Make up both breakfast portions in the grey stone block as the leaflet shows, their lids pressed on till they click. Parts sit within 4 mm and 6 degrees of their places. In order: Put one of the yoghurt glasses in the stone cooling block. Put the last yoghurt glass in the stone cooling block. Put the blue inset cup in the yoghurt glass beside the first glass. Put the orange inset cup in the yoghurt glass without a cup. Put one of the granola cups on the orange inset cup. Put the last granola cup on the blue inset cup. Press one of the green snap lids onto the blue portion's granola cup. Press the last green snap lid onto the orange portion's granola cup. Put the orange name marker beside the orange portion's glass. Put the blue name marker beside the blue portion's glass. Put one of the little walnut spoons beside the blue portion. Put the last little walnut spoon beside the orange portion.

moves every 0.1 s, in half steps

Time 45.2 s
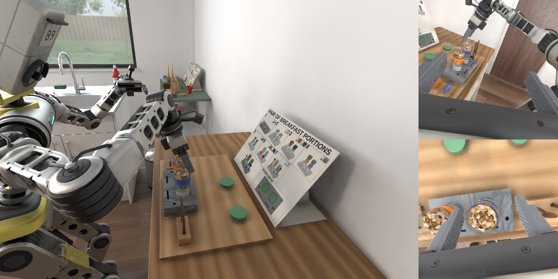C527 R487595387533594509526500404078e451558314 L415560482543507410410492457110e342605510

R587542467501508492500
R585548469501506492500
R585550469503506492500
R585550467503506490500
R583550468501506490500
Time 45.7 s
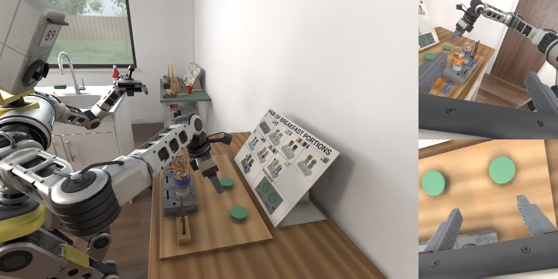C527 R510607379540591508520500402078e451563313 L415560482543507410410492456110e342605510

R575558472501506492500e503512508
R562564478501504494500
R538558485501502494500
R517546494
R504526500
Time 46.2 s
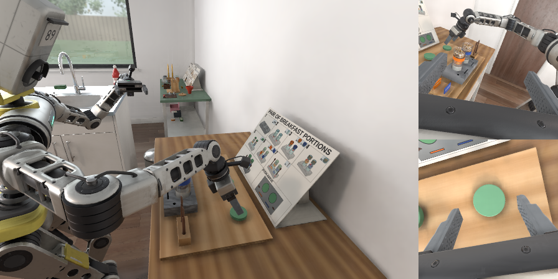C527 R523621374545589508517500401078e452567315 L415560482543507410410492456110e342605510

R500510502500500500500
hold
R500500500
R502502500
R504512501
R508526503
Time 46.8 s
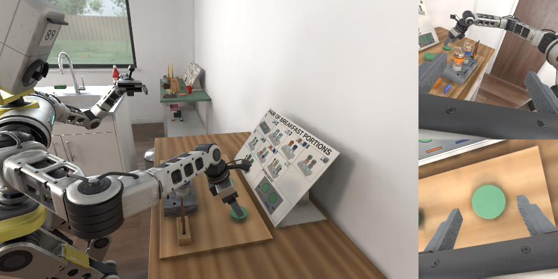C527 R524624374545589508517500401078e452568316 L415560482543507410410492457110e342605510

R510538503
R510540503
R508534501
R506524501
R504512500
